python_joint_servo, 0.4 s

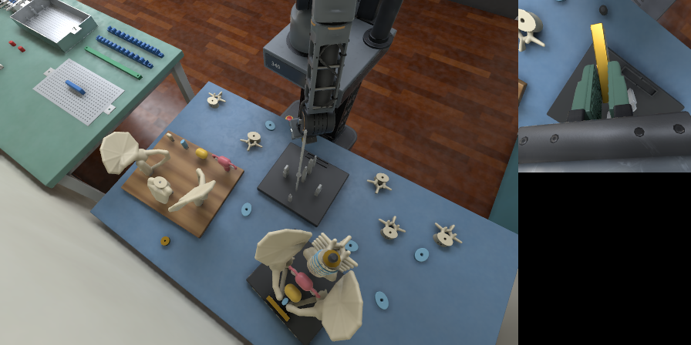R joints -37 40 124 -10 41 -5, 295 151 160, -27 -34 -90, -78 63 -1, 11. Torso joints 582. Base. Camera 696 382 868, -26 -31 -91, -65 76 -7
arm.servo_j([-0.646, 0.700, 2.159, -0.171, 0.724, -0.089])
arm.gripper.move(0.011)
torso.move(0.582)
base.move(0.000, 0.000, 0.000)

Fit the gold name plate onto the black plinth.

arm.servo_j([-0.968, 0.912, 1.900, -0.342, 0.851, -0.221])
arm.gripper.move(0.000)
